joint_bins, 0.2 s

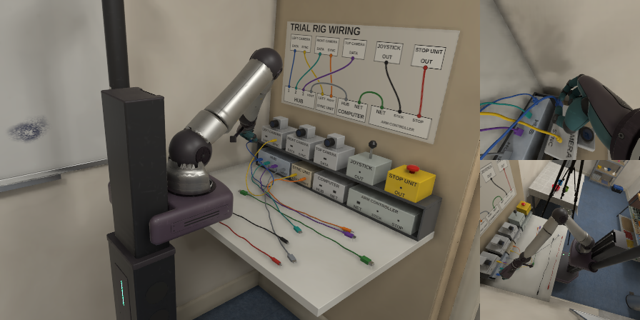R joints -5 54 39 91 28 -11 -119, 615 367 160, 69 -1 -72, 2 100 0, 5, tips 17 32 108, 19 59 109, 7 45 62, -11 43 55, -22 42 51. Torso joints 723. Base. Camera -447 -806 683, 60 71 -36, 77 -64 4

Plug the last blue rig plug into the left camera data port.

122 133 119 111 128 140 129 0 128 128 128 128 128 128 128 128 128 128 128 128 128 128 128 128 128 128 128
